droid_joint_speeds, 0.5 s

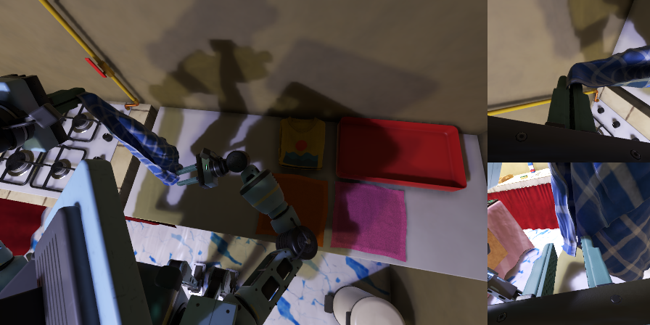R joints 79 35 -51 99 131 -66 -68, 450 -27 200, -34 93 -17, 94 34 -1, 29. L joints 163 19 -76 93 80 -100 -18, 495 52 575, 82 0 -58, -58 0 -82, 2. Torso joints 384. Base. Camera 280 -347 898, 33 16 -93, 16 -98 -11

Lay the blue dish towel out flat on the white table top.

[-0.01, 0.00, 0.00, 0.01, -0.01, 0.01, 0.00, 0.77, 0.00, 0.00, 0.00, 0.00, 0.00, 0.00, 0.00, 0.97, 0.000, 0.000, 0.000, 0.000]
